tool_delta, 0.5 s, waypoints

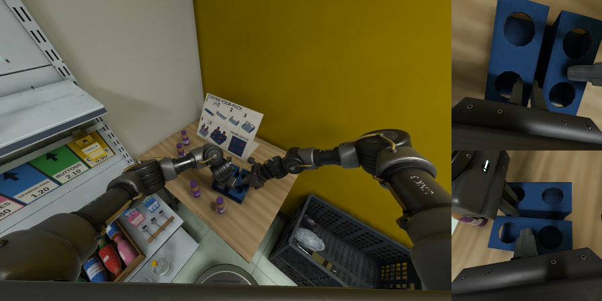R 88 663 407, -61 78 15, 22 -1 97, 0. L 8 692 406, 13 96 23, 85 1 -52, 15. Base. Head 1 47. Camera 731, 0 73 69, 100 0 0

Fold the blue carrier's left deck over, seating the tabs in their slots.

R508500487501499500500 L502499472500500500515 B500500500
